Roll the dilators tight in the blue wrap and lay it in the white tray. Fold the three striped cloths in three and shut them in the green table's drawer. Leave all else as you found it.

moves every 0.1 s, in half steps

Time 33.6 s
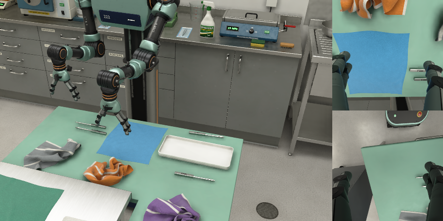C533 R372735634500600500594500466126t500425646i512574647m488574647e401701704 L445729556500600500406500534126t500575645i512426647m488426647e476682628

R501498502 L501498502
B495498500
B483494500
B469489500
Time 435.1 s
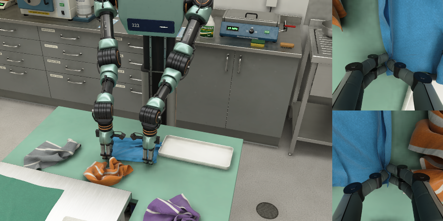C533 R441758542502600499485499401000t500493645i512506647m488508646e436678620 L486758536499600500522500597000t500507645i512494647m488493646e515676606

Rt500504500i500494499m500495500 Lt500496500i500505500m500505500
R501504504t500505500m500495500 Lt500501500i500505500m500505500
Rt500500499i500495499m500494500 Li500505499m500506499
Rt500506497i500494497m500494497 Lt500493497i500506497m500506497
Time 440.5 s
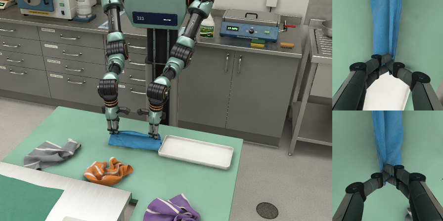C533 R445746571506600501484502401000t500495645i512501646m488505647e441681650 L490746564495600503519498598000t500506645i512499646m488495647e519680638

hold
R501496506 L501496506
hold
hold
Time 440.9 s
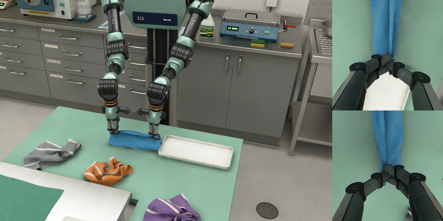C533 R445746571506600501484502401000t500495645i512501646m488505647e442681651 L490745564495600502519499598000t500506645i512499646m488495647e519680638

hold
R500496500 L500496500
R500492500502500500500 L500492502502500500500
R500484500504500499500 L500484502504500499500
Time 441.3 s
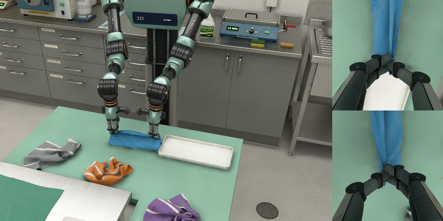C533 R445745571506600502484503401000t500495645i512501646m488505647e441681650 L490745564495600504519497598000t500506645i512499646m488495647e519680637

R500478500504500499500 L500478500506500499500
R500476500506500499500 L500476498506500499500
R500474498506500499500 L500474500506500499500
R500472500506500501500 L500474502506500499500
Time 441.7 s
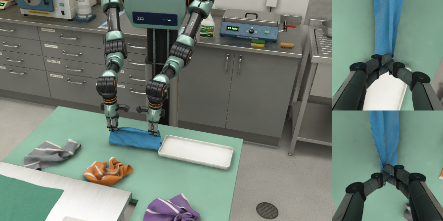C533 R445740570507600506484507401000t500495645i512501646m488505647e441678647 L490740563496600508519493598000t500506645i512499646m488495647e519677634

R501474504506500501500 L500472502506500499500
R501474504506500499500 L501474504506500499500
R501476504506500499500 L501476504506500499500
R501482504504500499500 L501482504
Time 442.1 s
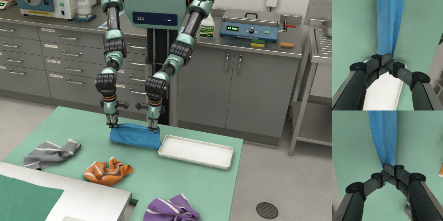C533 R445736570507599510484511402000t500495645i512501646m488505647e441676645 L490736563497599512519489598000t500506645i512499646m488495647e518675632

R500488502504500499500 L502490502502500500500
hold
L500496502
L501496504
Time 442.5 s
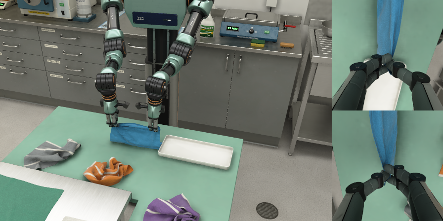C533 R445735570507599512484513402000t500495645i512501646m488505647e440675644 L490735563497599513519488597000t500506645i512499646m488495647e518674631

hold
L501498504
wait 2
R499498506 L501498506502500500500
R500498510 L502498510
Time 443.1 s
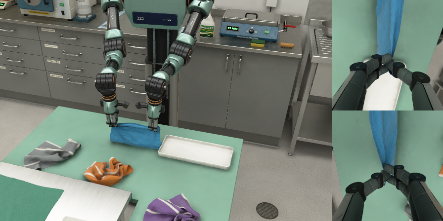C533 R445735570507599512484513402000t500495645i512501646m488505647e440675644 L490735564497599513519488597000t500506645i512499646m488495647e518674631

R503498516504500499500 L503496516504500497500
R504496522506500499500 L504498520506500497500
R503496526508500498500 L505498526508500498500
R504500530510500498500 L506500531510500498500
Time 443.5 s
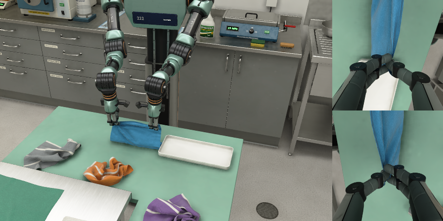C533 R445735574508599515484516403000t500495645i512501646m488505647e441677646 L490734567498599517518483597000t500506645i512499646m488495647e518675633

R504500534512500498500 L504500534512500498500
R505504536512500498500 L504502532512500498500
R504510532510500498500 L506510531512502498500
R506518531510498500500 L506520531510502498500
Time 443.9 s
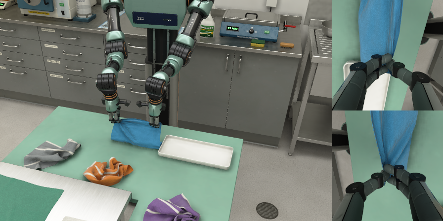C533 R446735580509597522485523404000t500495645i512501646m488505647e441679648 L491735573500597524518476595000t500506645i512499646m488495647e518677634

R505526528510498500500 L506528529510500498500
R505530526510500498500 L505530526510500498500
R502532522508502498500 L504530522508500498500
R502530520504500499500 L503530518
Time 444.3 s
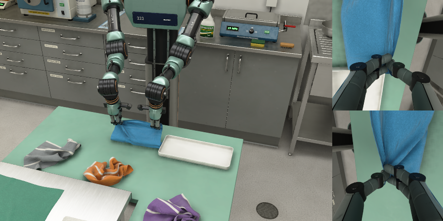C533 R447742586510595530485531406000t500495645i512501646m488505647e441679648 L492742579501595532518468593000t500506645i512499646m488495647e518677635

R501530516504500499500 L503530518504500499500
R501526514 L503526516
R500522510502500500500 L502522510502500500500
R502518508502500500500 L502520508
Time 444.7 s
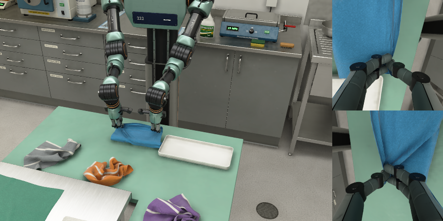C533 R448749589510594532485533407000t500495645i512501646m488505647e440680649 L493749581502594534518466592000t500506645i512499646m488495647e519678635

R501512504 L503512504
R501506504 L503506504500500500500
L501500504
hold
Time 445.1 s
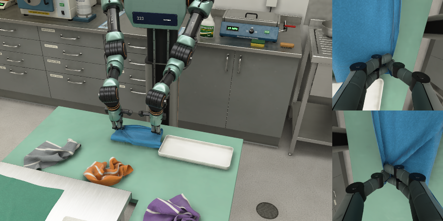C533 R448751589511594532485534407000t500495645i512501646m488505647e440680648 L493751582502594534518466592000t500506645i512499646m488495647e519677635

hold
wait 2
R499500504 L501500504
R499502504 L501502504
R498506502 L501506506500498500500
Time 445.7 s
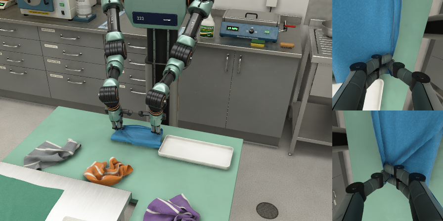C533 R448751589511594532485534407000t500495645i512501646m488505647e440680649 L493751582502594535518466592000t500506645i512499646m488495647e519677635

R500508502498500500500 L502508508
R501510504 L504510509
R501512504498500500500 L504510509
R501512504 L502512510500498500500
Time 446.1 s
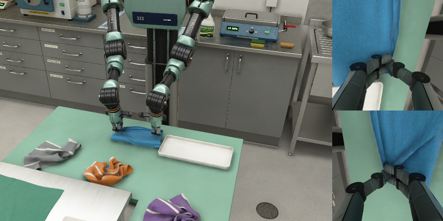C533 R448753589511594531485533407000t500495645i512501646m488505647e440680648 L493753583501594534517466592000t500506645i512499646m488495647e520678635

R499510504498500500500 L502512510
R498506502 L502508508
R500504502 L501504506
hold
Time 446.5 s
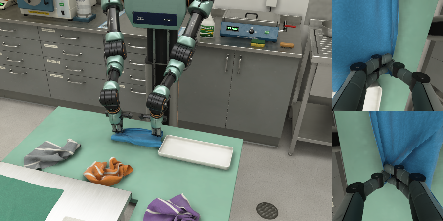C533 R448756589510595531485532406000t500495645i512501646m488505647e440680648 L493756584501594535516466592000t500506645i512499646m488495647e520679635

hold
R501496504498498500500
hold
R499498504
